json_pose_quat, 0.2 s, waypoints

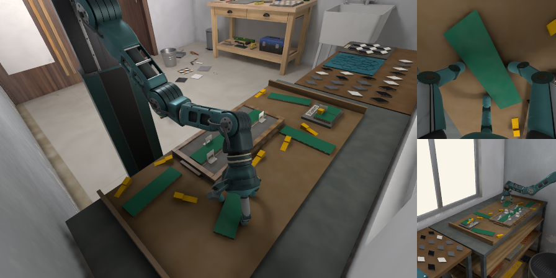R 648 73 24, 0 0 -100, -87 49 0, 91, tips 0 -54 153, 47 27 152, -46 27 152. Base. Camera 896 -180 563, -64 43 -64, 60 80 -7
{"arm": {"position": [0.648, 0.073, 0.024], "rotation": [0.000, 0.507, -0.862, -0.001], "gripper": 0.091, "thumb": [0.000, -0.054, 0.153], "index": [0.047, 0.027, 0.152], "middle": [-0.046, 0.027, 0.152]}, "base": [0.000, 0.000, 0.000]}

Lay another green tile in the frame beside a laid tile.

{"arm": {"gripper": 0.074, "thumb": [0.000, -0.043, 0.153], "index": [0.038, 0.022, 0.152], "middle": [-0.038, 0.022, 0.152]}}
